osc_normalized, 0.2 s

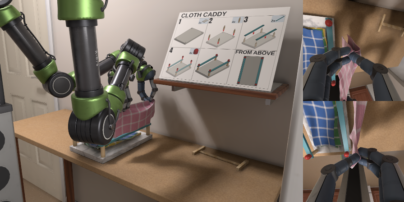R 383 -44 221, 0 2 -100, 0 -100 -2, 0, tips 0 4 141, 12 17 145, -12 16 145. L 572 -60 224, 0 -27 -96, 0 -96 27, 0, tips 0 0 143, 12 -14 144, -12 -12 146. Base. Camera -344 -738 501, 78 57 -24, 59 -81 1

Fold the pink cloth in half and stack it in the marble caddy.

[0.003, 0.002, 0.005, 0.008, -0.002, 0.000, 1.00, 0.000, 0.000, 0.000, 0.000, 0.000, 0.000, 0.000, 0.000, 0.000, 0.003, 0.001, 0.004, 0.010, 0.002, 0.001, 1.00, 0.000, 0.000, 0.000, 0.000, 0.000, 0.000, 0.000, 0.000, 0.000, 0.000, 0.000, 0.000]
